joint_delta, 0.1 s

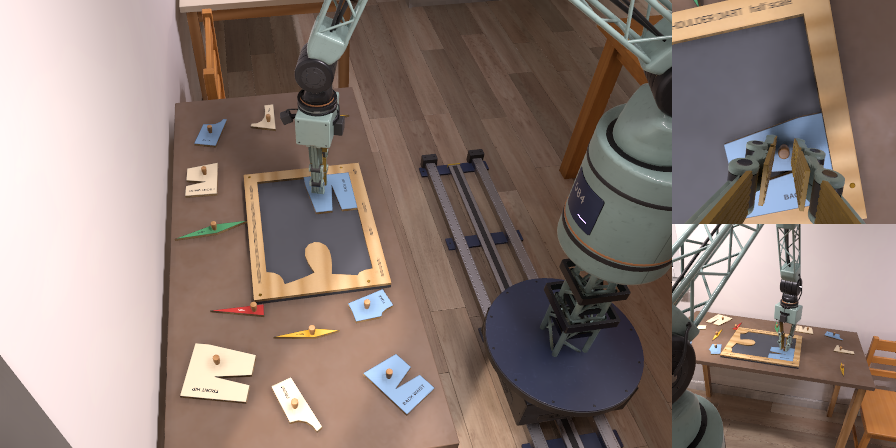R joints 15 51 108 0 21 4, 749 -199 50, 0 0 -100, -33 -94 0, 21. Torso joints 226. Camera 879 925 1123, -10 -67 -74, -99 15 0

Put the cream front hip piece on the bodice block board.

R500484501500516500500
